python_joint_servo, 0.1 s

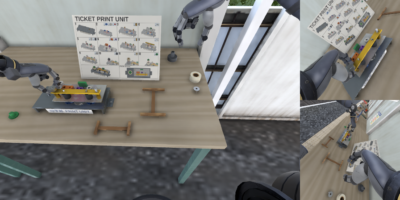R joints 103 58 -78 90 118 -82 -33, 517 -258 1143, 0 0 -100, 34 94 0, 45, tips 15 17 124, 23 76 125, 7 76 125, -10 41 66, -21 39 60. L joints 68 52 -60 85 85 -65 -15, 617 260 964, 0 0 -100, -75 66 0, 21, tips 16 -30 124, 23 -66 125, 5 -65 125, -10 -40 59, -21 -40 53. Torso joints 668. Base. Head -14 50. Camera 120 -29 1377, 63 -15 -77, -24 -97 -1
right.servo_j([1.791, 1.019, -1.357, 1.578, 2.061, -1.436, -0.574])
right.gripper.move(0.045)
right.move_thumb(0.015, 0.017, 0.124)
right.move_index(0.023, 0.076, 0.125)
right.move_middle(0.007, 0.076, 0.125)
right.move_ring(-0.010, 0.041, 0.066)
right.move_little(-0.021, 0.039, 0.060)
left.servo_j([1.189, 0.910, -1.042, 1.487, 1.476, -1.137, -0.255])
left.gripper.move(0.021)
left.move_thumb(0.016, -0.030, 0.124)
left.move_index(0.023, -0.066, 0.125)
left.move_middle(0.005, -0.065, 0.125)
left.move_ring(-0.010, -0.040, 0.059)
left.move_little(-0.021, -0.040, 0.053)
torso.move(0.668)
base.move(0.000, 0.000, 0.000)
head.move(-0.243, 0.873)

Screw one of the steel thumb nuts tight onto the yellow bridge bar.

right.servo_j([1.793, 1.022, -1.356, 1.582, 2.061, -1.436, -0.572])
left.servo_j([1.192, 0.877, -1.014, 1.392, 1.609, -1.209, -0.544])
left.gripper.move(0.006)
left.move_thumb(0.019, -0.057, 0.113)
left.move_index(0.022, -0.050, 0.121)
left.move_middle(0.005, -0.051, 0.119)
left.move_ring(-0.010, -0.041, 0.057)
left.move_little(-0.021, -0.041, 0.052)
head.move(-0.240, 0.873)
